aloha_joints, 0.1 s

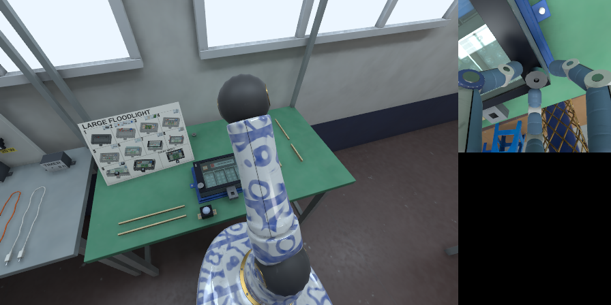R joints -8 39 -31 117 35 33 99, 453 -125 887, 2 -1 -100, -83 -55 -1, 36, tips 0 -25 147, 24 14 147, -22 13 147. Torso joints 586. Base. Camera 13 129 1606, 61 -19 -77, -29 -96 0
[-0.143, 0.672, -0.543, 2.039, 0.620, 0.575, 1.726, 0.25, 0.000, -0.025, 0.147, 0.024, 0.014, 0.147, -0.022, 0.013, 0.147, 0.586, 0.000, 0.000, 0.000]

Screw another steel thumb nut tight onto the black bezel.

[-0.047, 0.645, -0.427, 2.034, 0.485, 0.546, 1.338, 0.25, 0.000, -0.025, 0.146, 0.022, 0.013, 0.147, -0.022, 0.013, 0.146, 0.586, 0.000, 0.000, 0.000]
